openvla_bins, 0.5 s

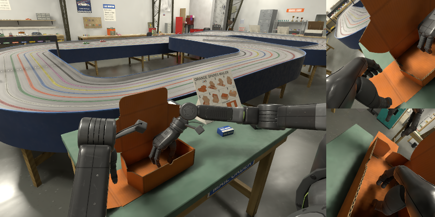R 2 210 774, -5 92 39, -88 14 -46, 35, tips 15 22 124, 24 72 126, 6 72 125, -10 40 66, -22 39 60. L -156 185 589, 8 89 45, 46 37 -81, 67, tips 15 -6 124, 21 -88 125, 4 -89 125, -13 -89 122, -28 -91 109. Base. Camera 534, 1 -91 -42

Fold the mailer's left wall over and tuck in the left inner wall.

128 138 131 128 128 128 94 128 128 128 128 128 128 128 128 128 128 128 128 128 128 128 73 179 91 142 134 105 181 128 128 128 128 128 128 128 129 128 128 128 128 128 128 128 128 128 128
